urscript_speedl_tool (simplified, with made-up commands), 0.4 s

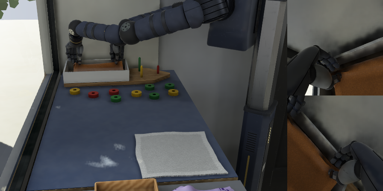R -139 531 1654, -2 100 -1, -42 0 91, 14, tips 15 35 124, 21 64 125, 4 63 125, -12 59 122, -28 61 109. L -320 530 1633, 2 100 0, 36 0 -93, 12, tips 16 -37 123, 21 -64 125, 4 -64 125, -12 -60 121, -28 -62 109. Base. Camera 1544, 0 40 92, 100 -1 0

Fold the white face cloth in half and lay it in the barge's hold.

right: speedl(in_tool([0.002, -0.010, -0.071, 0.00, 0.00, 0.00]), a=5)
right: rq_move(202)
right: set_thumb([0.000, -0.012, 0.000])
right: set_index([0.000, 0.000, 0.000])
right: set_middle([0.000, 0.003, 0.000])
right: set_ring([0.000, 0.016, 0.000])
right: set_little([0.000, 0.015, 0.000])
left: speedl(in_tool([-0.003, 0.011, -0.073, 0.00, 0.00, 0.00]), a=5)
left: rq_move(202)
left: set_thumb([-0.003, 0.017, 0.002])
left: set_index([0.000, 0.000, 0.000])
left: set_middle([0.000, 0.000, 0.000])
left: set_ring([0.000, -0.013, 0.000])
left: set_little([0.000, -0.013, 0.000])
set_base([0.000, 0.000, 0.000])
